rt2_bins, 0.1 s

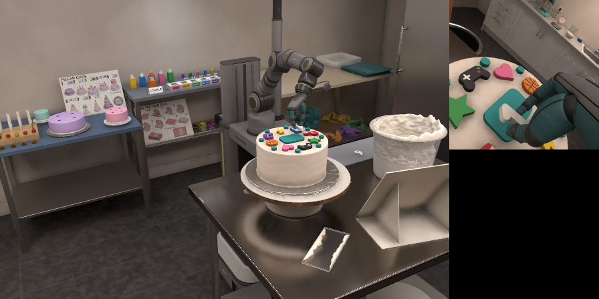R 575 -140 310, 18 3 -98, 11 -99 -1, 9, tips 12 24 104, 13 52 106, 6 38 52. Base. Camera 1787 -978 895, -83 37 -42, 43 90 -4

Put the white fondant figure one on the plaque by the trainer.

0 128 127 123 128 128 128 255 128 128 128 128 128 128 128 128 128 128 128 128
